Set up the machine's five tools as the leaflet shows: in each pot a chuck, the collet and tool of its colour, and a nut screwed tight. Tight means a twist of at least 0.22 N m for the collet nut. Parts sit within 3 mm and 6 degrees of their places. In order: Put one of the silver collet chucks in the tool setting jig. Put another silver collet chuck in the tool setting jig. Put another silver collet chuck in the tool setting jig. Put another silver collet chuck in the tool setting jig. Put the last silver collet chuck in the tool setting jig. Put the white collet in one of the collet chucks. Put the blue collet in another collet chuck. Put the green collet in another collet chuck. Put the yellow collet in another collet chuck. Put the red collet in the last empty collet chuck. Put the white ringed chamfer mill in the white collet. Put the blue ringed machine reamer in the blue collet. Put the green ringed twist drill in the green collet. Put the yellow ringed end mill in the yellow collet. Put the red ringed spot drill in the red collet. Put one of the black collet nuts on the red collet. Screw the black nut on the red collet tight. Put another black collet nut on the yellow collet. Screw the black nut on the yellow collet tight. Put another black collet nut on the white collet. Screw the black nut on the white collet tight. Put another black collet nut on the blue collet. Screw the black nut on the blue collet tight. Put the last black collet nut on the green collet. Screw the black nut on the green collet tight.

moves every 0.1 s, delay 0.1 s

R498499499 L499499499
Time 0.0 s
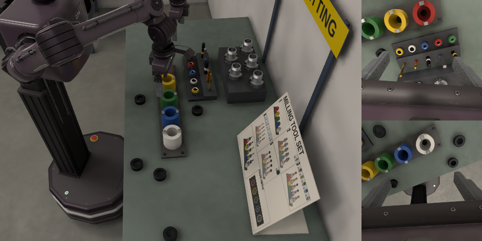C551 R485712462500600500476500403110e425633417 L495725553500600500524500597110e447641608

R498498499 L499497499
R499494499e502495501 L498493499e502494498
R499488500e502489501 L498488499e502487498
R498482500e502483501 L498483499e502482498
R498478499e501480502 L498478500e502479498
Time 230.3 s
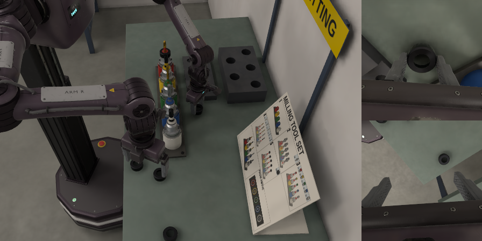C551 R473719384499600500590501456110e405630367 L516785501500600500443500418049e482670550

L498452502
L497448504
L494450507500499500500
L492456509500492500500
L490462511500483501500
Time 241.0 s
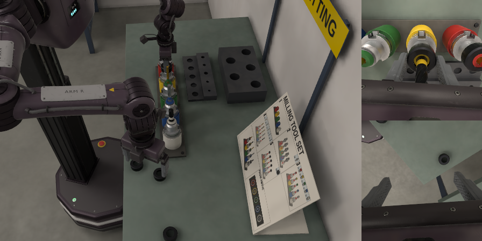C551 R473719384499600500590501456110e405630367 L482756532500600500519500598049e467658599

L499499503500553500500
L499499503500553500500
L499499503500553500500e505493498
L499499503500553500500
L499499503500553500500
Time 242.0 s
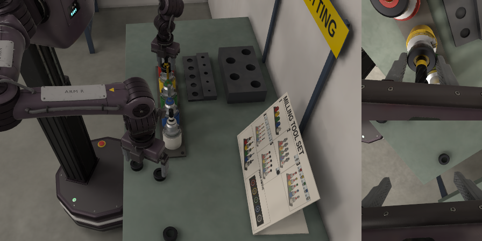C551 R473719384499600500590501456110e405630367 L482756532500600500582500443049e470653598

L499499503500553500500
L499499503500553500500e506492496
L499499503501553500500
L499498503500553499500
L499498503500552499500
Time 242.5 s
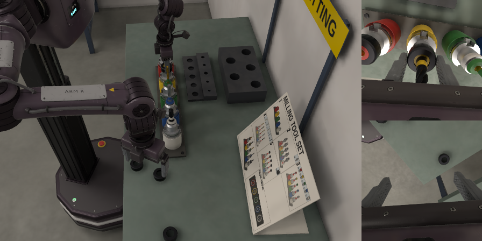C551 R473719384499600500590501456110e405630367 L482756532500600500496500400049e472650597

L499498502501553500500
L499498502501553500500e508492494
L499498502500552500500
L499498502500552500500
L499498502500553500500
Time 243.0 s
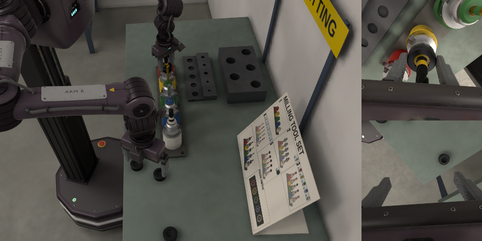C551 R473719384499600500590501456110e405630367 L482756532500600500414500448049e475647595

L499498502500553500500e506491495
L499498502500553500500
L499498502500553500500
L499498502500553499510
L499498502500553499500e507489492
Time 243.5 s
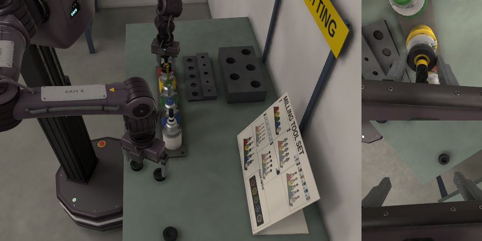C551 R473719384499600500590501456110e405630367 L482756532500600500410500544049e477643593

L499498502501545500500
L499498502501508500500
L499499501500469500500
L499500501500451500500
L500500501500448499500
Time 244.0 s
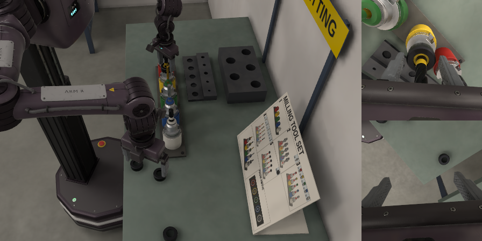C551 R473719384499600500590501456110e405630367 L482756532500600500417499556059e477642592

L500499501500448499500
L499499501500447500500
L499500500500447500500e497507503
L499500500500448499500
L499499501500448499500
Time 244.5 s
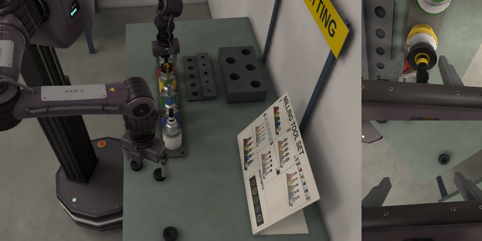C551 R473719384499600500590501456110e405630367 L482756532500600500405500469059e475646595

L499499501500448500500e498504502
L499500501499448500500
L500500500500447500500
L499500501500447500500
L499499500500448500500
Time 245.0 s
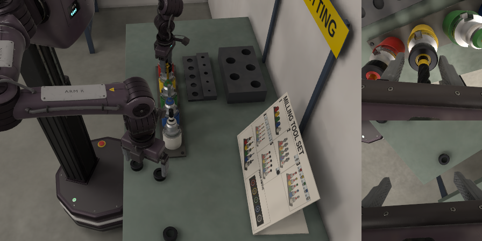C551 R473719384499600500590501456110e405630367 L482756532500600500484500401059e472650597

L499499500500448500500e499504500
L499500501500448500500
L499500501500448500500
L499500501500447500500
L499499501500447500500
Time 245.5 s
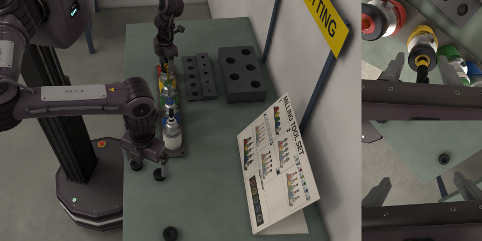C551 R473719384499600500590501456110e405630367 L482756532500600500575500434059e470653598

L499499501500448500500e499503499
L499500501500448500500
L499500500500448500500
L499500500500448500500
L499499500500447500500
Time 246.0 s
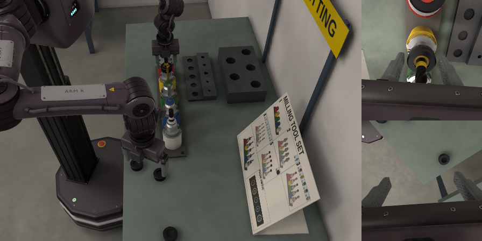C551 R473719384499600500590501456110e405630367 L482756532500600500596500527059e468656599

L499499501500447500500e499504499
L499499501500448500500
L499500501500448500500
L499500501500448500479
L499500500500448500500
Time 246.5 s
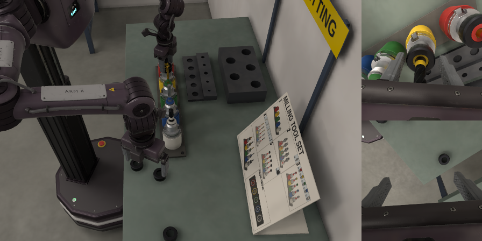C551 R473719384499600500590501456110e405630367 L482756533500600500528500596059e466659600

L499499500500451500500e500503499
L499499501500470500500
L500499500500490500500
L499500500
hold
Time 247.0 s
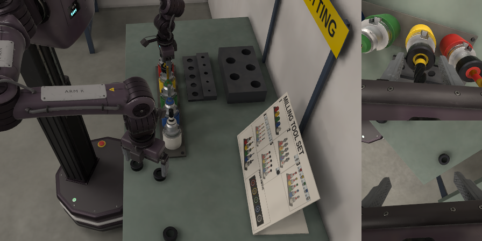C551 R473719384499600500590501456110e405630367 L482756532500600500472500596059e466660599

L499500502500500500500
hold
hold
L499500502500522500500
L499500502500545500500
L499500502500552500500
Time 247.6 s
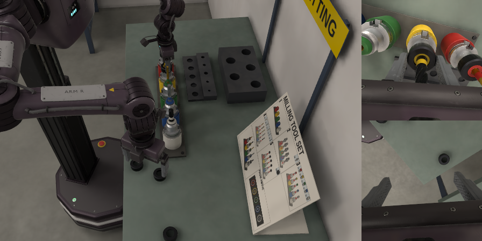C551 R473719384499600500590501456110e405630367 L482756532500600500485500599049e466660599

L499500502500553500500
L499500502500553500500e505494498
L499500503500553500500
L499500503500554500500
L499500503500554500500
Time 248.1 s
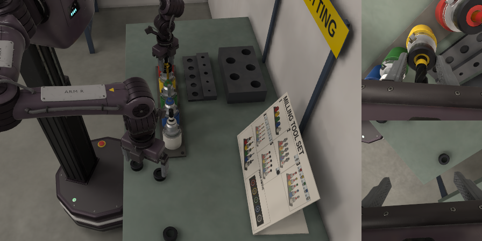C551 R473719384499600500590501456110e405630367 L482756532500600500575500567049e468657599

L499500503500553500500e506493497
L499499503500553500500
L499499503501553500500
L499499503501553500500
L499499503501553500500
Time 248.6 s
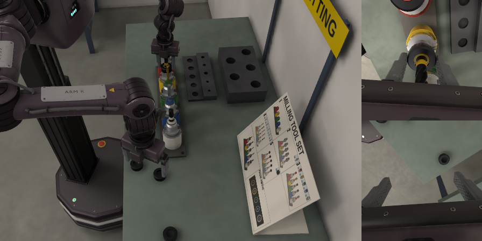C551 R473719384499600500590501456110e405630367 L482756532500600500593500463049e470654598

L499499503500553500500e506493496
L500499503500554500500
L500499503500554500500
L500499503500553499500
L500499503500553499500e505493496
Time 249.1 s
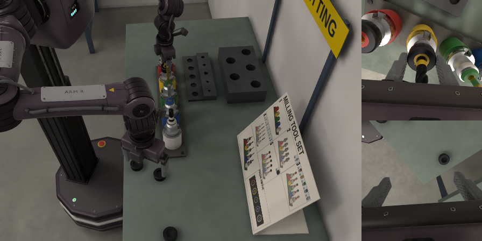C551 R473719384499600500590501456110e405630367 L482756532499600500518500402049e472651597

L500499503500553499500
L500499502500553500500
L500499502500553500500
L500499502500554500500e506492496
L500499502500553500500
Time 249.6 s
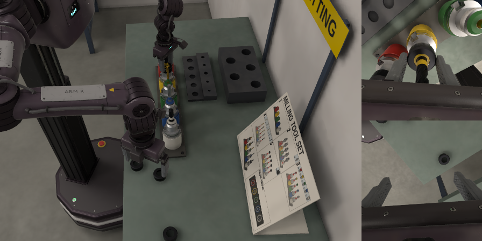C551 R473719384499600500590501456110e405630367 L482756532500600500427500431049e474647595

L500499502500553500500
L499499502500553500500e506491496
L499499502500553500500
L499499502500553500500
L499499502500553500510
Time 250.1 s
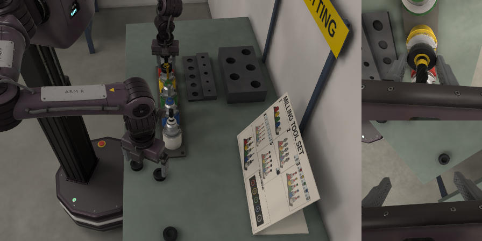C551 R473719384499600500590501456110e405630367 L482756532500600500403500525049e477643593

L499499502500553500500
L499499502500546500500e507490492
L499498501500509500500
L499499501500469499500
L499500500500452499500
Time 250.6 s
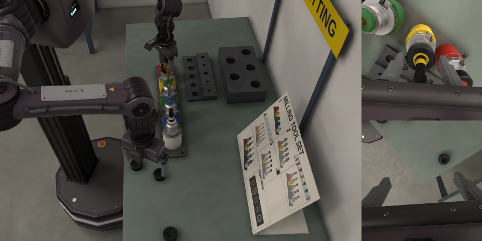C551 R473719384499600500590501456110e405630367 L482756532500600500430500572059e478641592

L499500500500449500500
L500499501500449500500
L500499501500449500500
L499500501500448500500e497506503
L499500501500449500500
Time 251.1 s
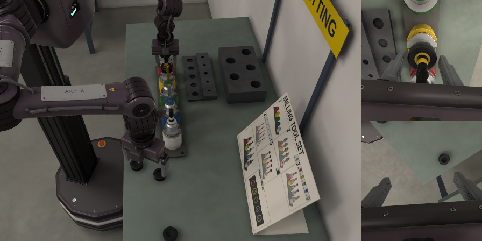C551 R473719384499600500590501456110e405630367 L482756532500600500402500483059e475646595

L499500500500449499500
L499500500500449499500
L499499501500449500500e498504501
L499499501500449500500
L500500500500449500500
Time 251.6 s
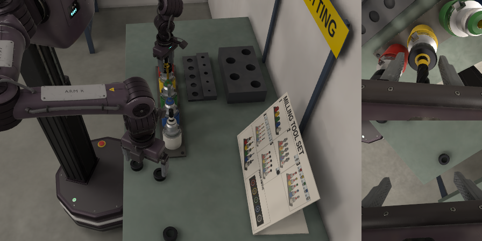C551 R473719384499600500590501456110e405630367 L482756532500600500451500413059e473649596

L499500501500449500500
L499499501500449499500
L499499501500449499500e498504501
L499500501500449500500
L499500500500449500500
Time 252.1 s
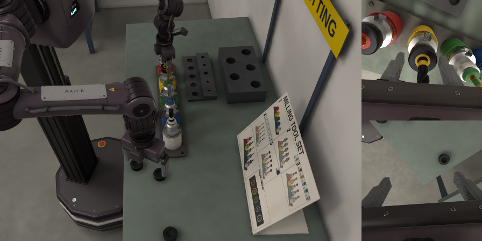C551 R473719384499600500590501456110e405630367 L482756533500600500553500415059e471652598

L499500500500449500500
L499499501500449500500
L499499501500449500500e499503500
L499500501500449500479
L499500500500449500500
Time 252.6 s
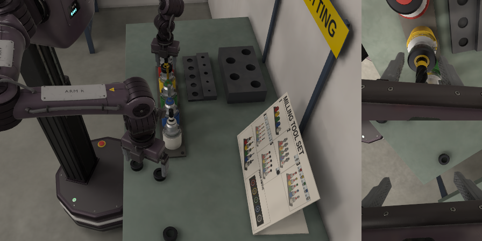C551 R473719384499600500590501456110e405630367 L482756532500600500600500497059e469655598

L499500501500453500500
L499499501500471500500
L499499500500490500500
hold
hold
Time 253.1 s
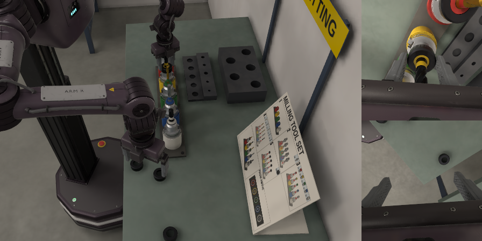C551 R473719384499600500590501456110e405630367 L482756532499600500586500550049e468657599

hold
hold
L500499501500521499500
L500499501500542499500e505494498
L500499500500549499500
L500499500500550499500
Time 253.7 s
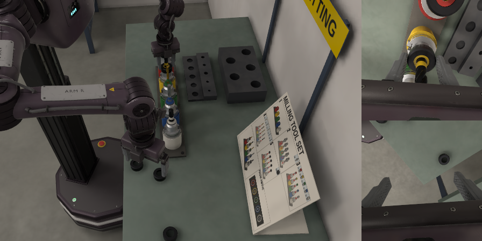C551 R473719384499600500590501456110e405630367 L482756533500600500598500521049e469656599

L499499500500550500500
L499499500499549500500
L498499500499549500500e505492498
L498499500500550500500
L498499501500550500500
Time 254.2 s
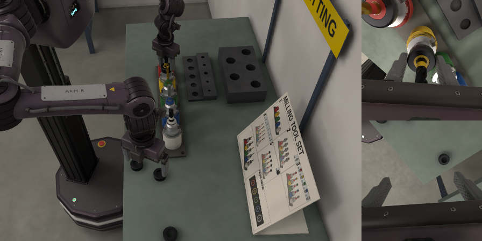C551 R473719384499600500590501456110e405630367 L483756532500600500568500427049e471652597

L497499501500549500500
L497499501500549500500
L497499502500550500500
L497499502500550501500e506492496
L497499503500549501500
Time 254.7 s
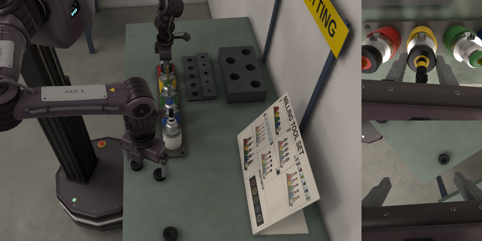C551 R473719384499600500590501456110e405630367 L483756532501600500480500402049e473649596

L497499503500550501500
L497499503500550501500
L497499504501549501500
L498499504501549500500e506492495
L498499504501550500500e506492495
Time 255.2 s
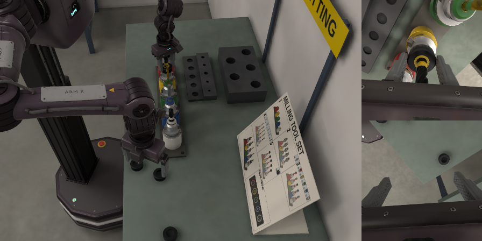C551 R473719384499600500590501456110e405630367 L483756531501600500409500459049e475646595

L498499505501550500500e506492494
L499498505501550500500
L499498503501548500500
L499498502501538500500
L498499501500527500500
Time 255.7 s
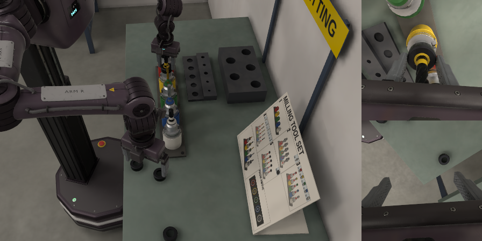C551 R473719384499600500590501456110e405630367 L483756532500600500408500539049e477643593

L498499501500516501500
L498500501500510500500
L498500501500505500500
hold
hold
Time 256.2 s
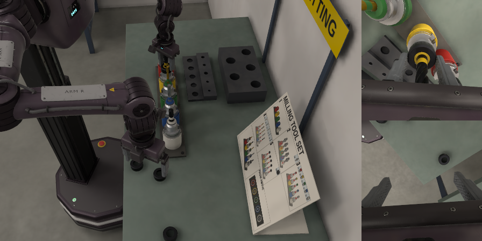C551 R473719384499600500590501456110e405630367 L483756532501600500422500563048e478642592

L498500501500503501517
L498499501
hold
hold
hold
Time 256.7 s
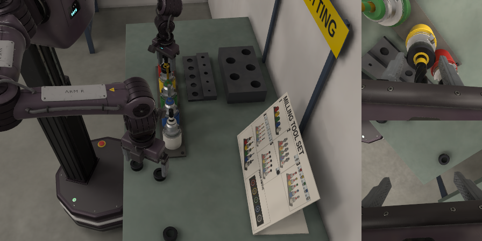C551 R473719384499600500590501456110e405630367 L482756533500600500423500564065e478642593

hold
hold
hold
hold
R499507505500494500460 L506490509
R500516510500486500460e511497503 L513480518500499499500
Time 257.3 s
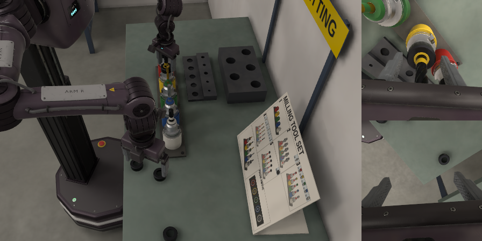C551 R473720385499600500591501459110e405630367 L484754534500600500424500565065e477641594

R501525516500478500460e516500504 L519473523500495499500
R502532521500471499500e519506505 L523471524500489500500
R502540524500466500500e523514507 L525471522500478501500
R503543525500464499465e525516509 L527471520500467500500e490489512
R503544525500463499500e526515511 L528471519500462500500
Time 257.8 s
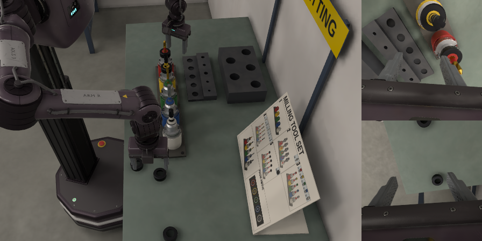C551 R475740396499600500599501515071e416635371 L497739546500600500407500537065e468633604

R503542525500463499500 L528470518500462500500
R502543525500463500500 L527471518500462500500
R503543525501463499500 L527471518501462500500
R503543525501462499500 L525474517501464500500
R502542525500463499500 L522477514500469500500
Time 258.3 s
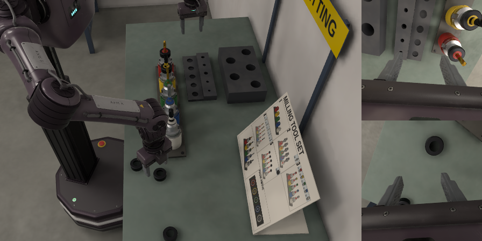C551 R477762408499600500570500571065e428642377 L511725554500600500404500472065e465630607

R502539523500466499500e518528522 L516482510500477500500
R502534519500471499500e513527520 L510488507500485500500
R500525514500478500500e511518517 L504494503501493500500
R500515509500486500500e507513512
R500506504500493499500 L498499499500500499500
